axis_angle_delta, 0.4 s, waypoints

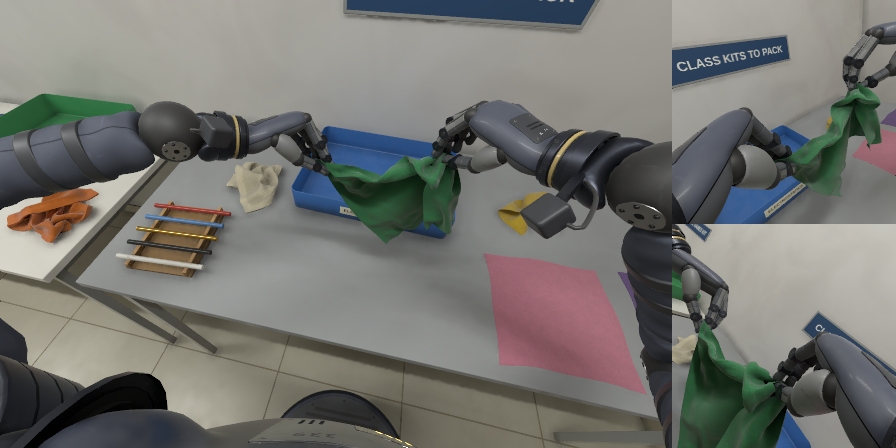R 471 -90 386, 44 36 -82, 64 51 57, 0, tips 15 44 122, 22 57 125, 4 56 124, -13 53 121, -28 55 109. L 477 94 339, 6 -64 -77, -82 41 -40, 0, tips 14 -41 125, 21 -51 126, 4 -48 125, -13 -47 122, -27 -49 110. Base. Head 10 52. Camera 124 13 642, 60 11 -79, 17 -98 0

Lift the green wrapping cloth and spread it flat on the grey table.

right position: -0.2 -0.5 0.0; rotation: 0.00 -0.03 1.00 2.1; thumb: 0.2 1.1 -0.5; index: -0.1 -0.8 -0.3; middle: 0.0 -0.1 0.0; ring: 0.0 0.1 0.0; little: 0.0 0.0 0.0
left position: 0.0 0.8 3.9; rotation: 0.52 -0.85 0.13 14.6; thumb: 0.3 -2.0 -0.8; index: -0.1 1.3 -0.5; middle: 0.0 0.4 -0.2; ring: 0.0 -0.1 0.0; little: 0.0 -0.1 0.0
base: 0.0 0.0 0.0
head: 0.1 0.0
